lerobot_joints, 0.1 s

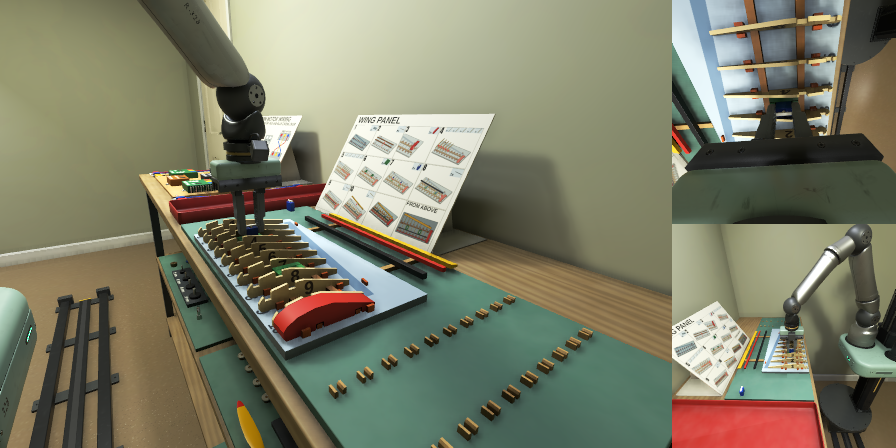R joints -13 21 6 116 -3 43 112, 462 141 62, 0 0 -100, -100 0 0, 22. Torso joints 489. Camera 265 -420 250, 54 78 -30, 82 -57 1
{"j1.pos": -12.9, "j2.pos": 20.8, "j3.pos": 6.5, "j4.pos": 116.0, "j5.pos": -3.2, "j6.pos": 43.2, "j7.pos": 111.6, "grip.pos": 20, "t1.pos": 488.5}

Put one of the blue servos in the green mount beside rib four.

{"j1.pos": -13.0, "j2.pos": 21.5, "j3.pos": 6.4, "j4.pos": 116.3, "j5.pos": -3.3, "j6.pos": 42.1, "j7.pos": 111.7, "grip.pos": 0, "t1.pos": 488.5}
